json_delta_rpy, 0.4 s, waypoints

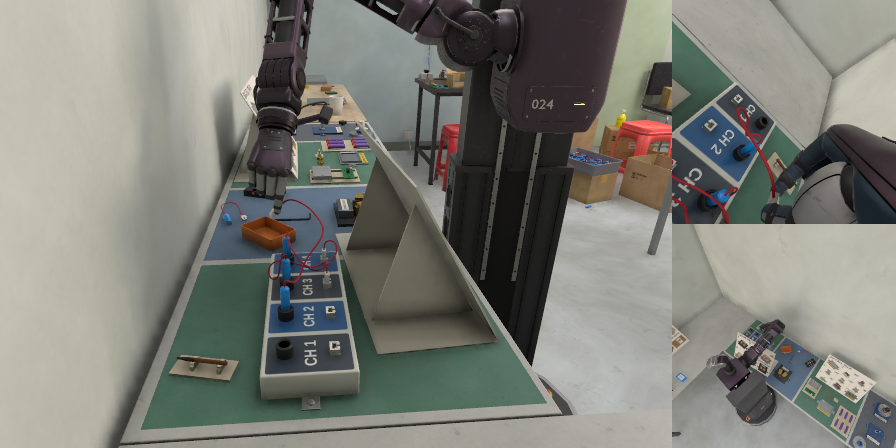R 292 -480 181, -5 -12 -99, 100 7 -5, 1, tips 13 30 104, 15 49 105, 6 38 52, -9 36 47, -18 35 43. Base. Camera 977 -340 460, -91 -6 -41, -6 100 0

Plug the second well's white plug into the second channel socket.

{"arm": {"position": {"x": 57.0, "y": 58.9, "z": -24.3}, "rotation": {"roll": 15.5, "pitch": -4.4, "yaw": -1.6}, "grip": 0.00, "thumb": {"thumb_x": 1.7, "thumb_y": 14.1, "thumb_z": -5.1}, "index": {"index_x": 0.7, "index_y": -14.1, "index_z": -5.4}, "middle": {"middle_x": 0.0, "middle_y": 0.0, "middle_z": -0.1}, "ring": {"ring_x": 0.3, "ring_y": -0.3, "ring_z": 0.1}, "little": {"little_x": 0.9, "little_y": -0.8, "little_z": 0.7}}, "base": {"forward": 0.0, "left": 0.1, "turn_left": 0.0}}
